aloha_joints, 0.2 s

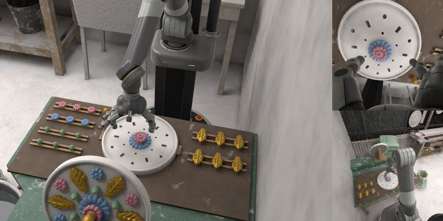R joints 5 25 -9 115 -7 48 56, 530 -104 887, 0 0 -100, 7 -100 0, 126, tips 0 -76 176, 30 125 157, 0 73 178, -30 121 160. Torso joints 714. Camera 1484 138 1959, -70 -8 -70, -16 99 4
[0.086, 0.430, -0.154, 2.004, -0.120, 0.835, 0.983, 0.82, 0.000, -0.076, 0.176, 0.030, 0.125, 0.157, 0.000, 0.073, 0.178, -0.030, 0.121, 0.160, 0.714]

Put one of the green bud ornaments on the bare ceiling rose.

[0.139, 0.450, -0.166, 1.973, -0.115, 0.850, 0.926, 0.72, 0.000, -0.070, 0.176, 0.030, 0.124, 0.157, 0.000, 0.061, 0.178, -0.030, 0.124, 0.157, 0.714]
